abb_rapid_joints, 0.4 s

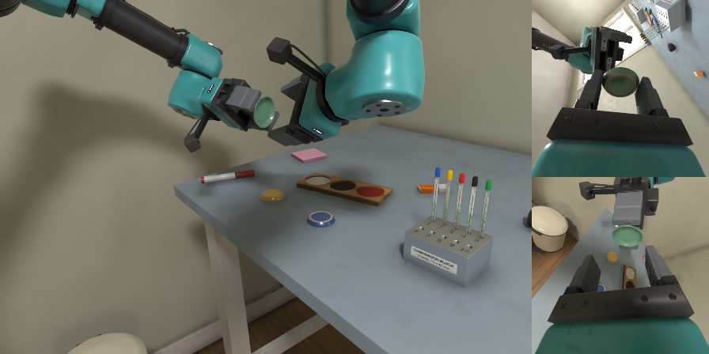R joints -4 43 84 61 59 13, 677 -54 221, 12 93 -35, 67 18 72, 71. L joints -3 50 78 73 72 -80, 685 15 220, 2 -100 -7, 70 6 -71, 54. Camera 223 -444 359, 66 65 -37, 68 -73 -8
T_ROB_R: MoveAbsJ [-3.9,42.7,83.6,60.7,58.8,13.2], vmax, fine, tool0;
T_ROB_R: g_MoveTo 71.0;
T_ROB_L: MoveAbsJ [-3.1,50.0,77.9,73.0,72.3,-79.6], vmax, fine, tool0;
T_ROB_L: g_MoveTo 53.9;

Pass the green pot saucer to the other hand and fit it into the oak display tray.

T_ROB_R: MoveAbsJ [-2.4,43.7,85.9,72.8,59.6,8.8], vmax, fine, tool0;
T_ROB_L: MoveAbsJ [-2.4,50.9,77.7,76.1,75.7,-82.0], vmax, fine, tool0;
T_ROB_L: g_MoveTo 49.0;
